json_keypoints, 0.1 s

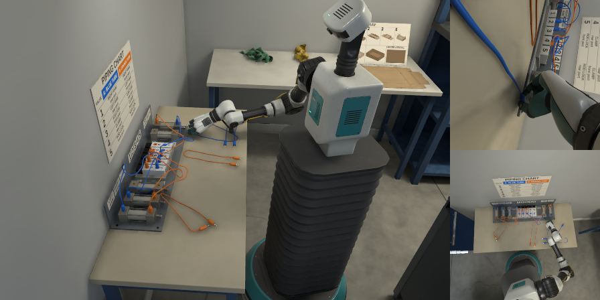R 469 -470 873, 54 -58 -61, 73 68 0, 2, tips 15 35 123, 16 60 124, 6 44 63, -10 42 57, -21 41 52. Base. Camera 607 956 1864, -17 -77 -61, -98 20 2
{"arm": {"points": [404.1, -399.8, 945.2, 461.3, -477.1, 872.5, 477.5, -462.0, 872.5], "thumb": [15.3, 34.9, 123.3], "index": [16.2, 59.6, 124.2], "middle": [6.4, 44.5, 63.3], "ring": [-9.7, 42.1, 56.8], "little": [-21.5, 40.8, 51.6]}, "base": [0.0, 0.0, 0.000]}

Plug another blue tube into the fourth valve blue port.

{"arm": {"points": [403.2, -397.4, 956.7, 461.1, -474.0, 884.0, 475.8, -460.3, 884.0], "thumb": [16.0, 41.5, 121.5], "index": [17.1, 52.9, 122.2], "middle": [6.4, 44.6, 63.0], "ring": [-9.8, 42.4, 56.5], "little": [-20.9, 40.2, 52.2]}, "base": [0.0, 0.2, 0.000]}
